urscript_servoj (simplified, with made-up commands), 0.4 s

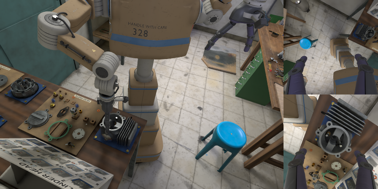R joints 95 23 -111 95 -73 6 161, 379 -212 121, -7 -2 -100, 100 0 -7, 126, tips 0 -75 146, 0 74 147. L joints 164 10 -140 93 -64 70 -115, 345 220 485, 0 0 -100, 0 -100 0, 126, tips 0 75 146, 0 -74 147. Torso joints 634. Base. Camera 841 -165 790, -66 14 -74, 9 99 10
right: servoj([1.6576, 0.4058, -1.9288, 1.6551, -1.2795, 0.1080, 2.8065])
right: rq_move(0)
right: set_thumb([0.000, -0.075, 0.146])
right: set_index([0.000, 0.074, 0.147])
left: servoj([2.8646, 0.1813, -2.4472, 1.6247, -1.1148, 1.2169, -2.0089])
left: rq_move(0)
left: set_thumb([0.000, 0.075, 0.146])
left: set_index([0.000, -0.074, 0.147])
set_torso([0.634])
set_base([0.000, 0.000, 0.0000])

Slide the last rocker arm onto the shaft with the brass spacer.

right: servoj([1.6901, 0.2974, -2.0074, 1.5144, -1.2766, 0.3839, 2.7564])
left: servoj([2.8627, 0.1871, -2.4438, 1.6350, -1.1055, 1.2084, -1.9952])
set_torso([0.636])
